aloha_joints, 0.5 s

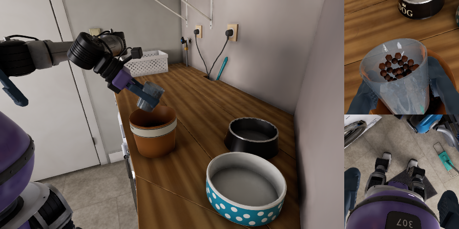R joints 110 2 -81 90 -70 99 -89, 371 63 276, 0 0 -100, 0 -100 0, 100. L joints 87 73 -83 132 48 -103 -82, 450 409 181, 49 50 -71, 72 -70 1, 56. Torso joints 290. Camera 791 -15 398, -48 75 -46, 86 51 -6
[1.522, 1.269, -1.442, 2.305, 0.844, -1.802, -1.427, 0.56, 1.923, 0.035, -1.414, 1.569, -1.214, 1.730, -1.550, 1.00, 0.290]

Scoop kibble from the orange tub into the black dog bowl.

[1.529, 1.264, -1.323, 1.994, 1.458, -1.753, -1.638, 0.50, 1.923, 0.035, -1.414, 1.569, -1.214, 1.730, -1.550, 1.00, 0.290]
